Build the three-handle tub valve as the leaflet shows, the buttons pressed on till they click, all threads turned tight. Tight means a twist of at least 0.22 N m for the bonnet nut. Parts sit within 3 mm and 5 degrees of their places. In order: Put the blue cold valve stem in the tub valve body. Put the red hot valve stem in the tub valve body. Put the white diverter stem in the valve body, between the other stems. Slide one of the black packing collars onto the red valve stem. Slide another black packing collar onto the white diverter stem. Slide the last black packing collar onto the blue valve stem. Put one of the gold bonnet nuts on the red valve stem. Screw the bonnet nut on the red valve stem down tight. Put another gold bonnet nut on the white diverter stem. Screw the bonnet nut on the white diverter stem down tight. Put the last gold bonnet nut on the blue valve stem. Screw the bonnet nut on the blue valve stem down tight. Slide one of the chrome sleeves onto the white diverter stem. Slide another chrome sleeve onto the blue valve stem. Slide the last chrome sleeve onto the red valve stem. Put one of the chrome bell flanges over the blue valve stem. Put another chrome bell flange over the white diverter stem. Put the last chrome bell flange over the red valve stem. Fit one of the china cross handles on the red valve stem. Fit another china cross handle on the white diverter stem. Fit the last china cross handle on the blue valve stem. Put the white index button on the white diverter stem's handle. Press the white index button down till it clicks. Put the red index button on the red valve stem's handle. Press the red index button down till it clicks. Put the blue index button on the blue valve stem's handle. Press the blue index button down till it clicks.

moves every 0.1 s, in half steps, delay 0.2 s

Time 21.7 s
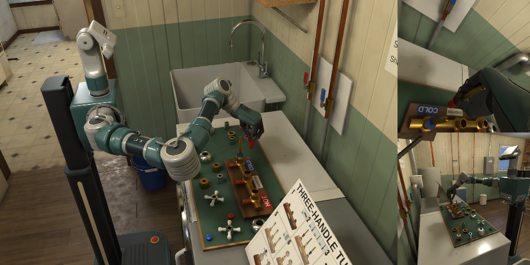C534 R534678511508600498598492480000t515540624i524551625m506557626r489542556l478542551e475647444

R492508394m499490495r500501500
R490508393
R491508398500502500500
R490508405
R493506424
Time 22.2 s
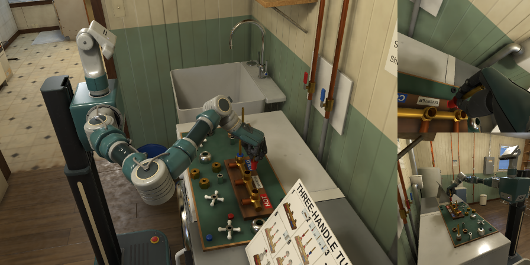C534 R533680484508600498598492480000t515540624i524551625m506557625r490543556l478542551e457650425

R494504444
R496502471
hold
R498498502
hold
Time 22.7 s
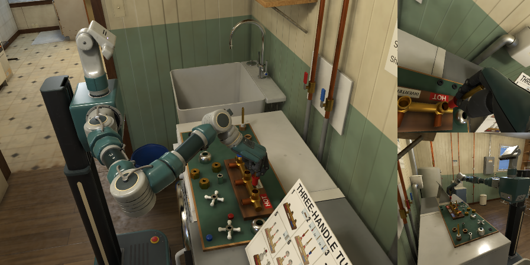C534 R532682469508600498597492479000t516540624i524551625m506557625r490543556l478542551e445652418

hold
R495512503501500494500
R495526505502500490500
R495534505
R497534504
R497534504
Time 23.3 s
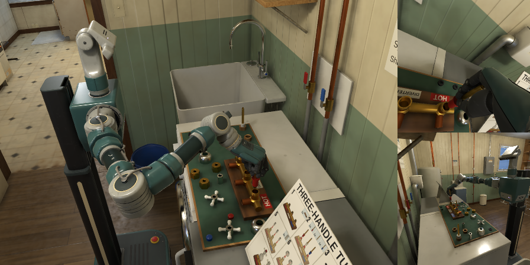C534 R532685469511599498597489479000t516540624i524551625m506557625r490543556l478542551e443653417

R498534502
R498530502
R498530502
R498524502t500512496i499497499m500489495
R498518502
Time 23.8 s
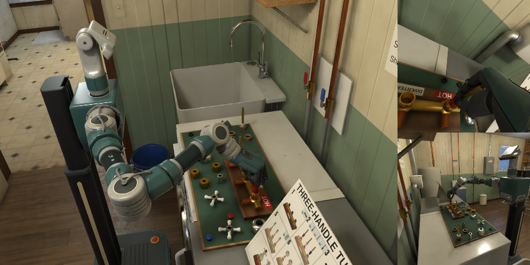C534 R532693469512599499597488479000t516540624i524551625m505557625r490543556l478542551e442655416

hold
Rm500490495
hold
hold
hold
